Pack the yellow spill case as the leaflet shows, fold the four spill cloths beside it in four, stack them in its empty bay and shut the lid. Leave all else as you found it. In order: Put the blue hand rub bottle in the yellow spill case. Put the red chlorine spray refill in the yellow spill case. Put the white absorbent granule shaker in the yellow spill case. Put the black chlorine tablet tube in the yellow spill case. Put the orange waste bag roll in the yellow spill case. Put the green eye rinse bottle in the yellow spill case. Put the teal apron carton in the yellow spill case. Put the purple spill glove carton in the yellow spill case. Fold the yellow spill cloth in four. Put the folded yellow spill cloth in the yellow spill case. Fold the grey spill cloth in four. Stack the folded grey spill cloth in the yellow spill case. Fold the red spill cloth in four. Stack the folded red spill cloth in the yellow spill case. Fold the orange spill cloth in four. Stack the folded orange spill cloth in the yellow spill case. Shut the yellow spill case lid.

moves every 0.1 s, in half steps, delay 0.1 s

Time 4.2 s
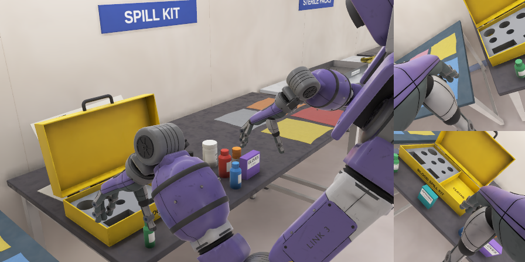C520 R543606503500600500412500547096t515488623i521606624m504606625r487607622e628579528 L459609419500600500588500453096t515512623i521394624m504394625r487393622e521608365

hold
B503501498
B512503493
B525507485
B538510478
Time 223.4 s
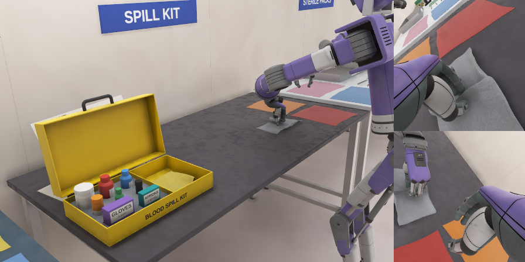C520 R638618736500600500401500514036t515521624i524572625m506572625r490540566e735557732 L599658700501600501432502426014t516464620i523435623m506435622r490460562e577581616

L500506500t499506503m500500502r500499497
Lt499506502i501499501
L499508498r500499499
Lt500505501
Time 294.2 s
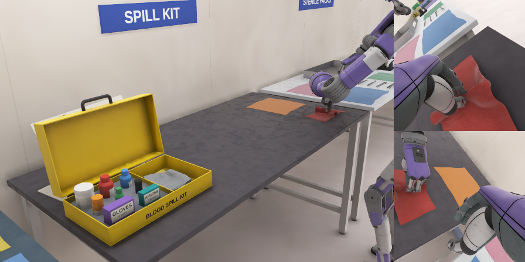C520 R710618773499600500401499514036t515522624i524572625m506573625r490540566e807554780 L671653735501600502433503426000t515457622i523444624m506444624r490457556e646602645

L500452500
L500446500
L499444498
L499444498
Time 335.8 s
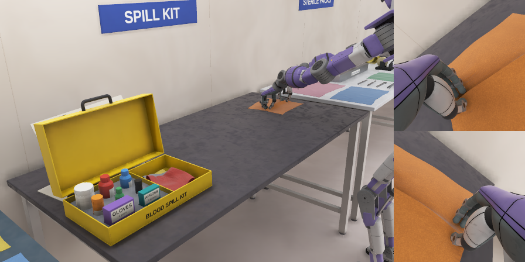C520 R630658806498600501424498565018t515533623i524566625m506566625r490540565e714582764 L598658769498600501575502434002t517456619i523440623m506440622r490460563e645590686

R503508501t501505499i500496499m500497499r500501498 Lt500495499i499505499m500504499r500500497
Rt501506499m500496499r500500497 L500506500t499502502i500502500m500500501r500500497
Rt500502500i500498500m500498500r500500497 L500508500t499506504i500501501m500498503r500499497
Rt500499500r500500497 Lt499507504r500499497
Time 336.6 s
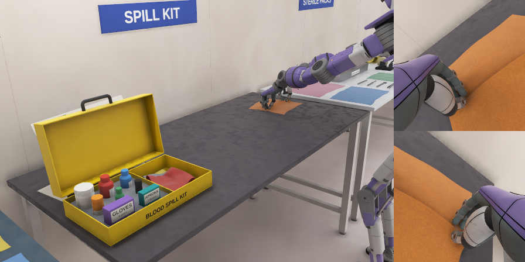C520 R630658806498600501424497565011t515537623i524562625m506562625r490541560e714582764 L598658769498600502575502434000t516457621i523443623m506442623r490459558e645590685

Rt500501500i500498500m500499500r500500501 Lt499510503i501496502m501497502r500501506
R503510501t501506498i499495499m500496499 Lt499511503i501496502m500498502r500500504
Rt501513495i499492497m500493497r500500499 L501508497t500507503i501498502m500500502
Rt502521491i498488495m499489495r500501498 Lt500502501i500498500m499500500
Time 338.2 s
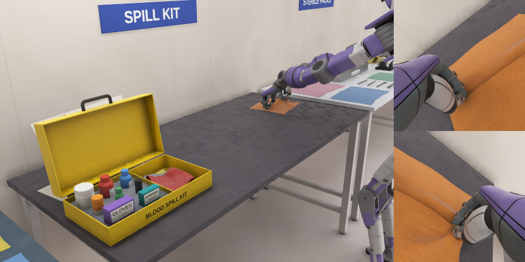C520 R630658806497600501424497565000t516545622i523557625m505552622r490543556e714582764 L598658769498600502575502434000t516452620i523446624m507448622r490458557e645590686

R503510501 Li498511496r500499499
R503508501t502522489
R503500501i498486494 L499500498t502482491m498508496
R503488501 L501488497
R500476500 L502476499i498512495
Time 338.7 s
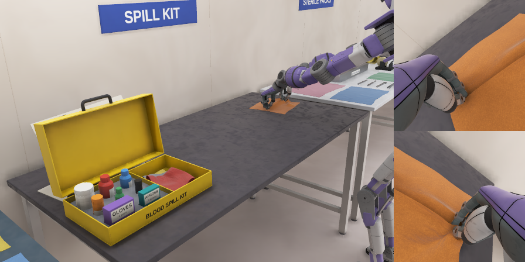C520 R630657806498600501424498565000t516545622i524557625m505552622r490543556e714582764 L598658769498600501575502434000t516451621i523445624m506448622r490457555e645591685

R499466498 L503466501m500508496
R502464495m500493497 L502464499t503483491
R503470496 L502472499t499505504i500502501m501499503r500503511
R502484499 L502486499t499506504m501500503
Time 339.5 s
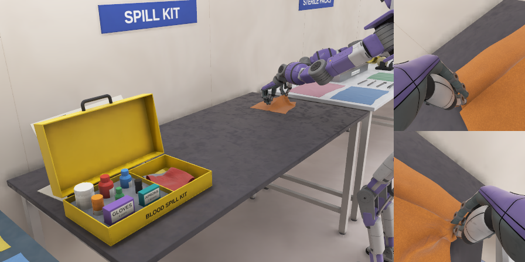C520 R630649806498600501424498565000t516546621i525557625m506550622r490543556e719579770 L598650769498600501575502434000t516455624i524447626m506449625r490460565e642590681

R500500500 L500500500r500500497
Lr500499497
Lt500499499i499502499m499500500r500499498
L503502501t499507500i500495500m500493501r500500501
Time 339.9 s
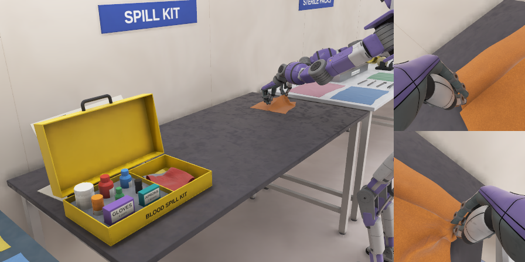C520 R630649806498600501424498565000t516546621i525557625m506550622r490543556e719579770 L598649769498600501575502434000t516455624i524447626m506449625r490459561e642590682

L505504502t500516501i500490500m500485501r500501504
L508506503t500520501i502480501m500483501r500501505
L506506504500498500500t499518501i499486500m500485500r500500503
L506508504i499491499
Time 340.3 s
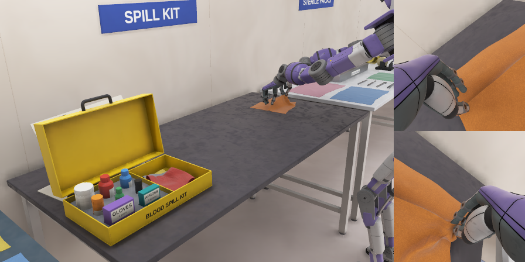C520 R630649806498600501424498565000t516546621i525557625m506550622r490543556e719579770 L599650769498600501575502434025t516472625i525431626m506433626r490460565e642591682

L504510503
L503510501
L503510501t500501499
L502510499
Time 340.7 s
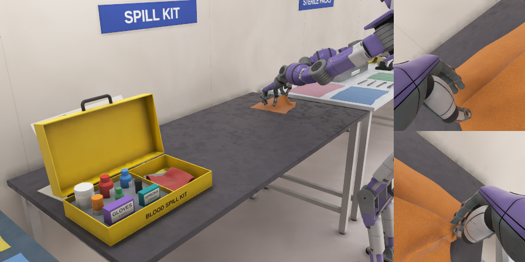C520 R630649806498600501424498565000t516546621i525557625m506550622r490543556e719579770 L600652770498600501576502435038t515479625i524427625m506427626r490460566e643591683

L500512500
L500512500
L500510500
L500510500
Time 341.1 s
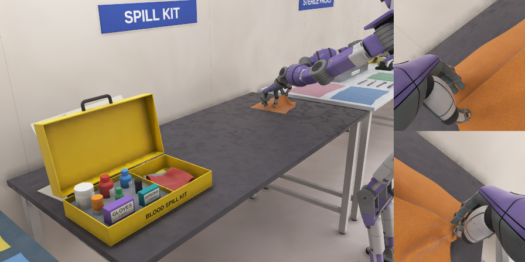C520 R630649806498600501424498565000t516546621i525557625m506550622r490543556e719579770 L600654770498600501576502435038t515480624i524427625m506427626r490460566e644591684

L500508500
L500506500
L500506500
hold
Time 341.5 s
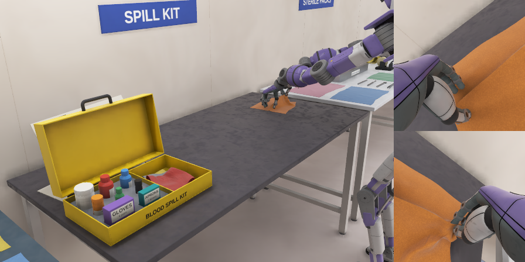C520 R630649806498600501424498565000t516546621i525557625m506550622r490543556e719579770 L600655770498600501576502435039t515480624i524427625m506427626r490460566e645591684

hold
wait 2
L500504500
L500506500
L500508500
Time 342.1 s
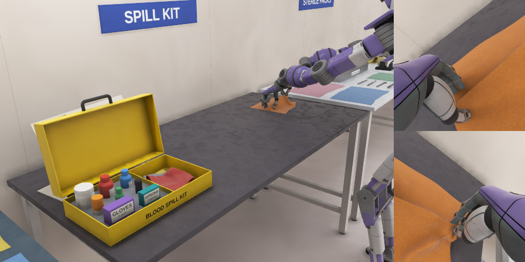C520 R630649806498600501424498565000t516546621i525557625m506550622r490543556e719579770 L600656770498600501576502435039t515480624i524427625m506427626r490460566e645591684

L500508500
L500508500
L500508500
L500510500
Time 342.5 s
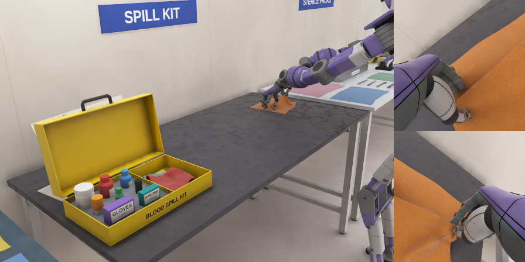C520 R630649806498600501424498565000t516546621i525557625m506550622r490543556e719579770 L600657770498600501576502435039t515480624i524427625m506427626r490460566e646591685

Lt501497500i500502500m500502499
Lt501493500i500503500m500504499
Lt502484497i499507499m500508498r500500497
Lt503476494i499510498m500511497
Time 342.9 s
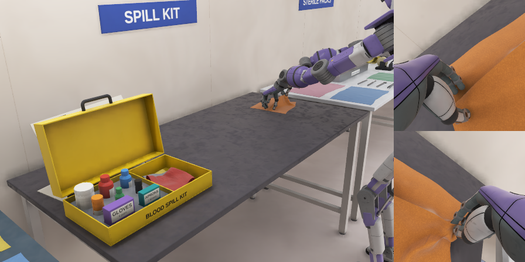C520 R630649806498600501424498565000t516546621i525557625m506550622r490543556e719579770 L600658770499600501576502435033t514477624i524429625m506430625r490460566e646591686

L499508498t503478494i499511498m500510497r500500497
Lt501489497m500507498r500500497
Lt500500501i500503500m500502501
L500506496t499506503i500500501r500500497
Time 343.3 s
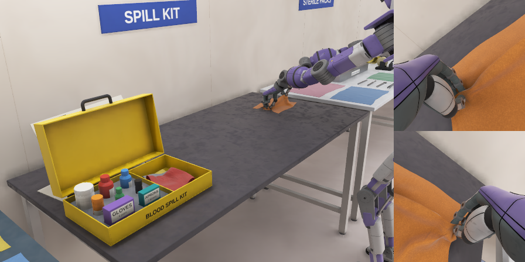C520 R630649806498600501424498565000t516546621i525557625m506550622r490543556e719579770 L600658770498600501576502435001t517456619i523439623m506441622r490460561e646591686

L500508496t499507503m500499502r500499497
Lt499507503
L500510496t499507503i501499501m500499501r500499499
Lr500499501
Lm500499501
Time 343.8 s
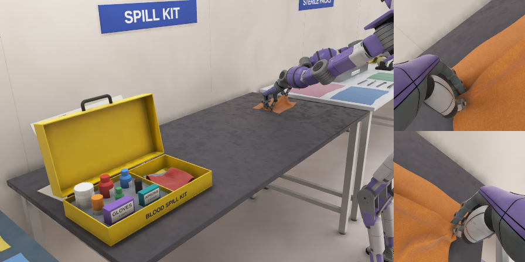C520 R630649806498600501424498565000t516546621i525557625m506550622r490543556e719579770 L600658770498600502576503435006t516460622i523439624m506440624r490458559e646591686

Lt499509503i500497501m500497501r500500503
Lt499512503i500495501m500495501r500501505
Lt499513503i500494501m500493501r500502506
L500510496t500514503m500494501
Lt500514502i501496500
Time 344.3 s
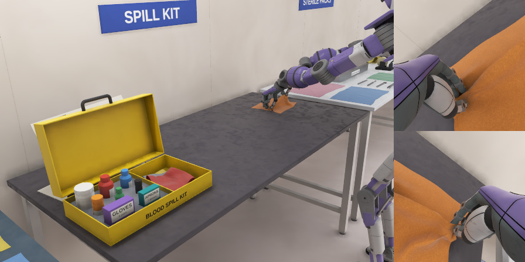C520 R630649806498600501424498565000t516546621i525557625m506550622r490543556e719579770 L600658770498600502576502435014t515464622i523435625m506435625r490460565e646591686

Lt500515502i501497500m500497500r500500501
Lt500514502i500499500m500498500
L500510496t500506502m500499500
Lt501494500i499505499m500505499r500500499
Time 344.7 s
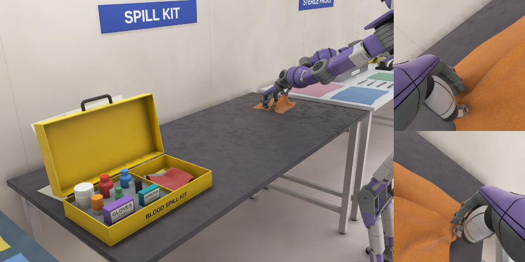C520 R630649806498600501424498565000t516546621i525557625m506550622r490543556e719579770 L600657770498600501576502435025t515472623i524432625m506432625r490460566e646591686

Lt502483496i499509498m500510497r500500497
L500510496t500502501i501500500m500500501r500500499
Lt500506502i501498501m500498501r500500501
Lt500502501i500500501m500501500
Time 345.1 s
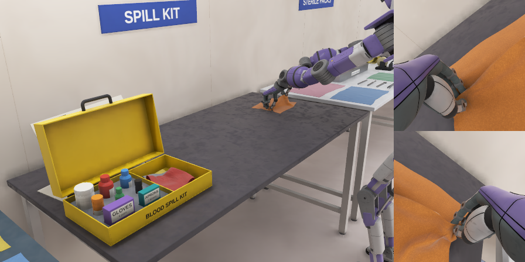C520 R630649806498600501424498565000t516546621i525557625m506550622r490543556e719579770 L600658770498600501576502435012t515463622i524436625m506436625r490460564e646591686

Lt501492498i499507499m500506498r500499498
L500510496t502487495i498510497m500509497r500500497
Lt502484494i499510497m500509497r500500497
Lt501490496r500500497
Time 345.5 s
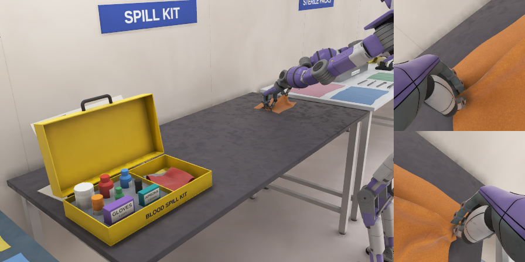C520 R630649806498600501424498565000t516546621i525557625m506550622r490543556e719579770 L600658770498600501576502435000t516456620i523442624m506443623r490460563e646591686

L501508497t501493498i499505499m499504499
L501510497t500494498i499504499r500500497
Lt500497500i500503500m500502500r500499497
Lt500500501i500501500m500501500
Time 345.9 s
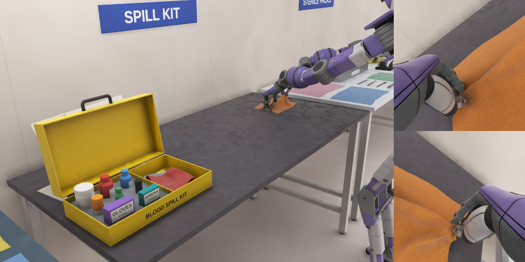C520 R630649806498600501424498565000t516546621i525557625m506550622r490543556e719579770 L600658770498600502576503435000t516456621i523443624m506443623r490460559e646591686

Lt500497500i500503500m500503500r500499498
Li500503499r500499498
L500510496t500492497i499506498m500506498r500499499
Lt501487495i499509497m500508496
Lt502483492i498511496m500510495r500499500
Lt502481490i498512495m499511494
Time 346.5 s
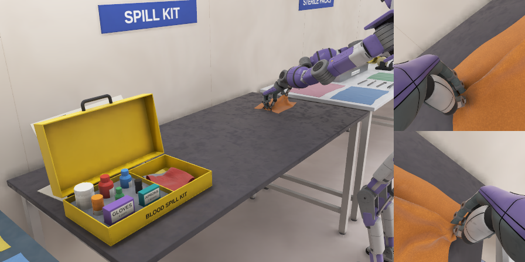C520 R630649806498600501424498565000t516546621i525557625m506550622r490543556e719579770 L600658770498600502576503435000t516456622i523443625m506444624r490457556e646591686

Lt502480490m499512494
Lr500500499
hold
Li498513495
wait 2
Lt502480490
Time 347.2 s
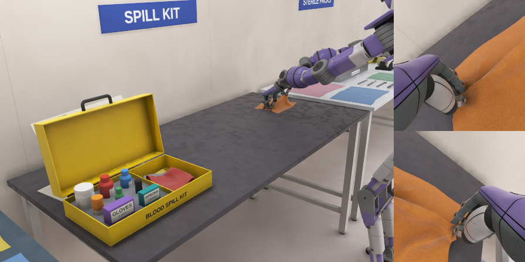C520 R630649806498600501424498565000t516546621i525557625m506550622r490543556e719579770 L600658770498600502576503435000t517455621i524443625m506444624r490457555e646591685

hold
hold
R500498500 L501500497
R500496500 L501490497
R500492500 L499480498
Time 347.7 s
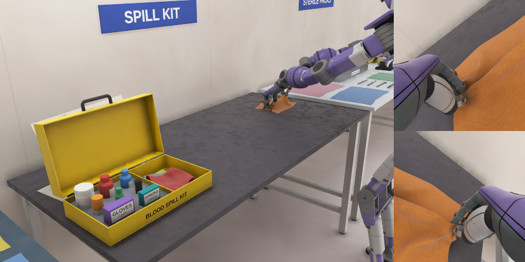C520 R630649806498600501424498565000t516546621i525557625m506550622r490543556e719579770 L600657770498600501576502435000t517455621i524443625m506445624r490457555e646591685

R502490499 L500474500t501480490
R503486496 L502472499
R505480496 L502472499
R506470495 L503466496
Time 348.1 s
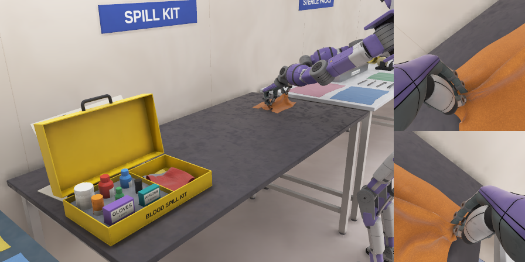C520 R631646805498600501424498565000t516546621i525557625m506550622r490543556e720578771 L600652770498600501576502435000t517455621i524443625m506446624r490457555e644591683

R507462492 L505458497
R509458491 L508452494
R508460489 L510450493
R510464489500500500500 L511454490
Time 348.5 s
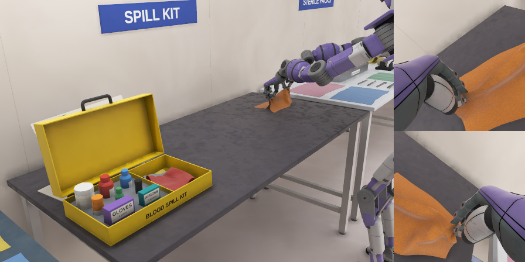C520 R632638804498600501424498565000t516546621i525557625m506550622r490543556e725576775 L602643769498600501576502435000t517455621i524443625m506446624r490457555e641591680

R512464488 L511454490
R516462483501502502500 L514452487500502500500
R520462482e529482519 L516454483503502501500
R523464478503502501500 L522460481503502501500e482500471
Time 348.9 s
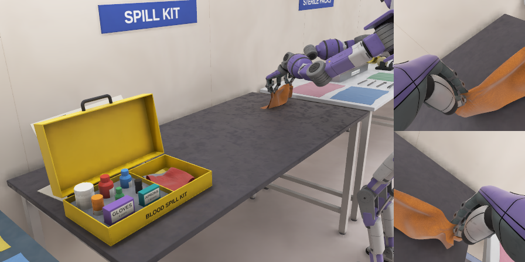C520 R635630801497600502425496566000t516546621i525557625m506550622r490543556e729573778 L604632767498600502575503434000t517455621i524443625m506446624r490457555e638591676

R523466478504502503500 L523462478501502502500
R522470481 L521464479502504504500
R521474483501502502500 L520468482
R514482487 L516476488
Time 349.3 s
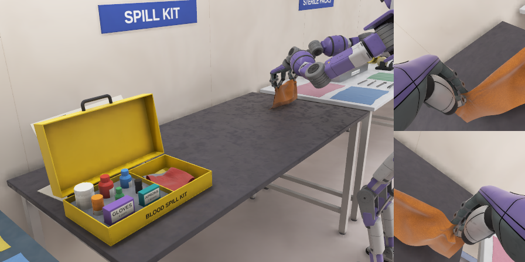C520 R640623797495600504426494567000t516546621i525557625m506550622r490543556e736570782 L609625762496600504574506433000t517455621i524443625m506446624r490457555e635591670

R509490491500502500500 L509486491500500500500
R505494496500502500500 L505494496
hold
hold
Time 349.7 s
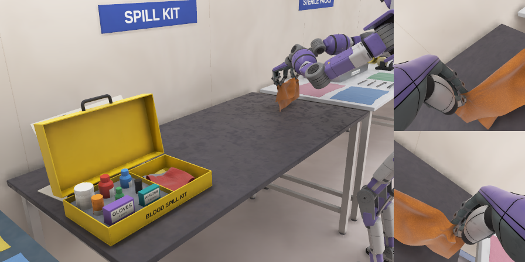C520 R642621795495600505427493568000t516546621i525557625m506550622r490543556e738570783 L611622760495600504574506433000t517455621i524443625m506446624r490457555e634591668

hold
hold
hold
hold
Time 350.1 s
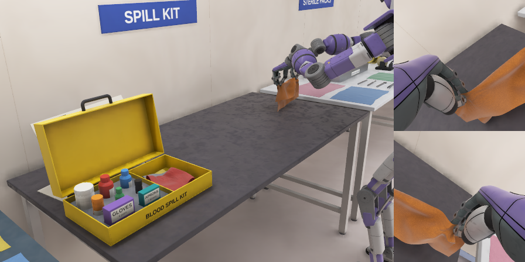C520 R642621795495600505427493568000t516546621i525557625m506550622r490543556e738570783 L611622761496600504574506433000t517455621i524443625m506446624r490457555e634591668

hold
hold
hold
hold
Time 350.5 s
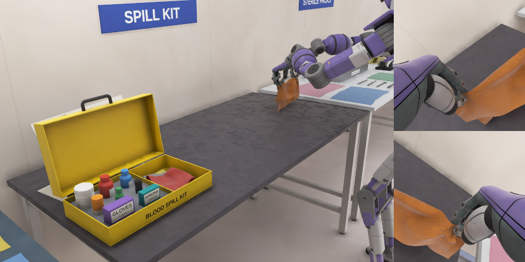C520 R642621795495600505427493568000t516546621i525557625m506550622r490543556e738570783 L611622761496600504574506433000t517455621i524443625m506446624r490457555e634591668

hold
hold
hold
hold
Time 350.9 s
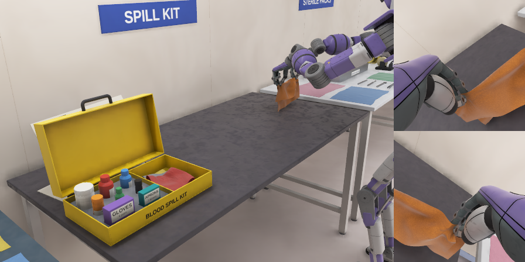C520 R642621795495600505427493568000t516546621i525557625m506550622r490543556e738570783 L611622761496600504574506433000t517455621i524443625m506446624r490457555e634591668

R506510495501500502500 L506508495503502501500
R512520488 L515518489504502503500
R518528483504500503500 L520526482504500505500
R521530479504500505500 L524528480504500505500
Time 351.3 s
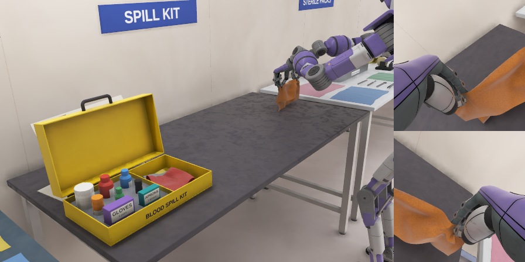C520 R643623793494600505427492568000t516546621i525557625m506550622r490543556e739571783 L613624759494600506573508432000t517455621i524443625m506446624r490457555e634593666

R523534478504500505500 L523532478504500505500
R524534480504500505500 L524534480505500506500
R523534478505498506500e523516498 L523534478505500506500
R525534477507500506500 L526534479506500508500
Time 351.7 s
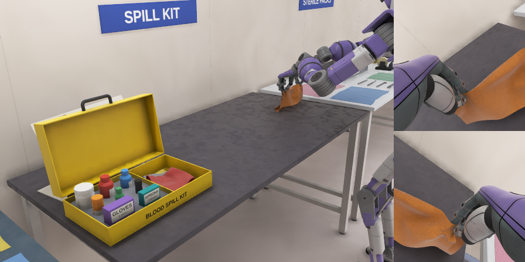C520 R648630789490599509427487567000t516546621i525557625m506550622r490543556e744575782 L617631755490599509573514433000t517455621i524443625m506446624r490457555e636598660

R523532478508500507500 L524532480508500507500
R523536478506500508500 L523534478508502507500
R524534480506500508500 L523534478508500507500
R523534478508500507500 L523534478506500508500
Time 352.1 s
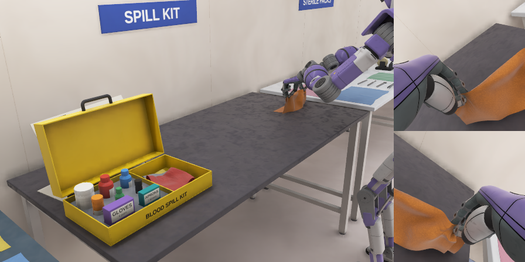C520 R653637785485598514428480566000t516546621i525557625m506550622r490543556e749580781 L622638751485598515571521433000t517455621i524443625m506446624r490457555e640603653

R525536477508500507500 L523534478506500508500e512516470
R525534477506500508500 L523532478508500507500
R524530480506500508500 L524530480508500507500
R523530478509500509500 L524530480506500508500
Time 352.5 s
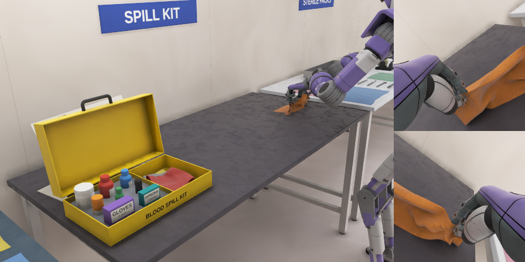C520 R657644780479596519429472565000t516546621i525557625m506550622r490543556e754586779 L627644746479596520570529435000t517455621i524443625m506446624r490457555e643607646

R523530478509500509500e517520490 L524528480506500508500t501480490
R523530478508500507500 L523528478508500507500
R524528480508500507500 L521528479509500509500
R524528480508500507500 L524528480509500509500m499511495
